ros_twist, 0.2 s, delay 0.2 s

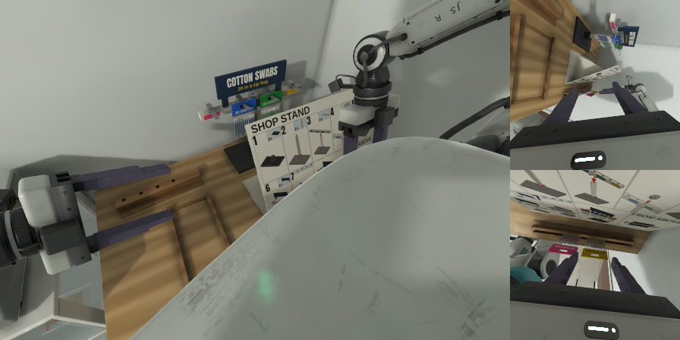R 175 -492 170, -33 9 -94, -27 -96 0, 81. L 394 -94 251, -11 -92 -38, 24 -39 89, 85. Base. Head -46 50. Camera 124 -55 574, 45 -46 -76, -72 -70 0

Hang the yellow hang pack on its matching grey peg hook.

right_twist: {linear: {x: -0.016, y: 0.005, z: -0.046}, angular: {x: 0.00, y: 0.00, z: 0.00}}
right_gripper: {position: 0.081}
left_twist: {linear: {x: 0.000, y: 0.000, z: 0.000}, angular: {x: 0.00, y: 0.00, z: 0.00}}
left_gripper: {position: 0.085}
cmd_vel: {linear: {x: 0.000, y: 0.000}, angular: {z: 0.00}}
head: {pan: 0.00, tilt: 0.00}
